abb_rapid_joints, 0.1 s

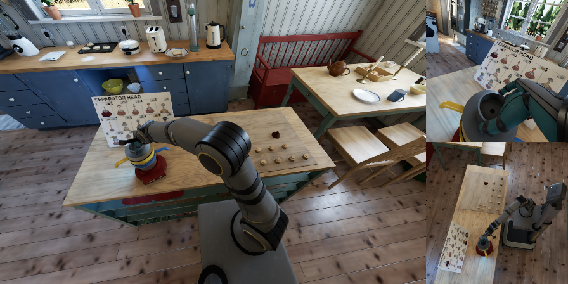R joints -42 28 4 93 0 14 39, 440 436 206, -13 45 -88, 96 27 0, 39, tips 13 5 105, 13 74 105, 5 38 52. Torso joints 559. Base. Head -8 52. Camera 14 149 724, 61 -9 -79, -15 -99 0
MoveAbsJ [-42.0,27.8,4.2,93.0,0.1,14.1,38.5], vmax, fine, tool0;
g_MoveTo 38.7;
Set_thumb [12.9,4.8,104.8];
Set_index [12.6,74.5,105.4];
Set_middle [5.2,37.8,52.5];
Set_torso [559.2];
Set_base [0.0,0.0,0.0];
Set_head [-8.5,52.0];

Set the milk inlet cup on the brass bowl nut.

MoveAbsJ [-42.2,28.6,4.1,93.5,0.1,12.9,38.6], vmax, fine, tool0;
g_MoveTo 23.3;
Set_thumb [13.8,20.0,104.3];
Set_index [13.5,59.6,105.1];
Set_middle [5.2,37.8,52.4];
Set_base [0.0,0.3,0.0];
